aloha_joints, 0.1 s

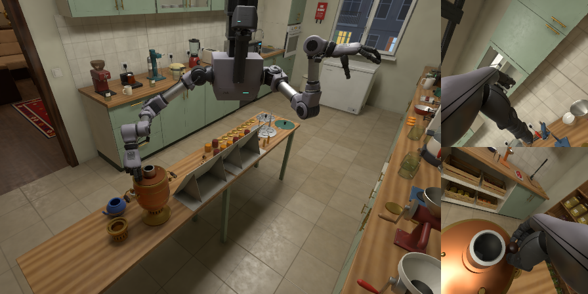R joints 4 56 97 61 -61 -6, 499 -533 331, 0 -1 -100, 98 20 -1, 22, tips 15 32 124, 23 70 125, 5 68 125, -12 41 58, -27 39 53. L joints 72 17 118 137 110 164, 511 433 867, 27 67 -69, -50 -51 -69, 96, tips 15 12 123, 26 -105 124, 5 -106 125, -16 -106 122, -40 -102 103. Torso joints 609. Base. Camera 1431 -247 1117, -83 10 -55, 10 99 4
[1.264, 0.300, 2.064, 2.384, 1.913, 2.871, 1.00, 0.015, 0.012, 0.123, 0.026, -0.105, 0.124, 0.005, -0.106, 0.125, -0.016, -0.106, 0.122, -0.040, -0.102, 0.103, 0.074, 0.985, 1.689, 1.057, -1.073, -0.111, 0.23, 0.015, 0.032, 0.124, 0.023, 0.070, 0.125, 0.005, 0.068, 0.125, -0.012, 0.041, 0.058, -0.027, 0.039, 0.053, 0.609, 0.000, 0.000, 0.000]

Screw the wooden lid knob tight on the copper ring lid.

[1.265, 0.300, 2.063, 2.385, 1.913, 2.871, 1.00, 0.015, 0.012, 0.123, 0.026, -0.105, 0.124, 0.005, -0.106, 0.125, -0.016, -0.106, 0.122, -0.040, -0.102, 0.103, 0.233, 0.959, 1.511, 1.334, -1.253, -0.672, 0.24, 0.015, 0.031, 0.123, 0.022, 0.070, 0.125, 0.005, 0.068, 0.125, -0.012, 0.041, 0.058, -0.027, 0.039, 0.052, 0.609, 0.000, 0.000, -0.001]
